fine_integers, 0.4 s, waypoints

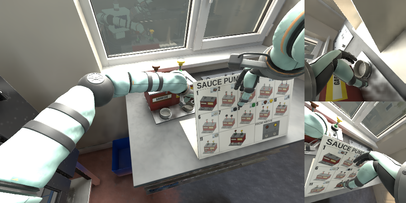R 483 -152 272, 0 1 -100, 98 -22 0, 60, tips 13 3 105, 20 76 105, 5 76 105. L 656 -45 51, 16 10 -98, -53 85 0, 63, tips 13 -1 105, 20 -77 105, 6 -77 105. Base. Head 13 31. Camera 187 19 488, 71 19 -68, 22 -97 -5
48261,-15208,27170,-24481,-19567,-65,6024,1309,301,10455,2023,7579,10502,518,7591,10530,65576,-4517,5106,-8114,28483,741,6331,1284,-100,10456,2011,-7663,10545,572,-7719,10496,0,0,0,2284,5493

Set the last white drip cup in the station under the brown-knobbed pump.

48238,-15117,27190,-24485,-19568,-58,6056,1312,269,10453,2020,7600,10501,519,7678,10529,60828,-1286,5445,-8117,28528,745,6425,1287,34,10458,2010,-7874,10544,568,-7813,10581,7,2,0,2278,5491
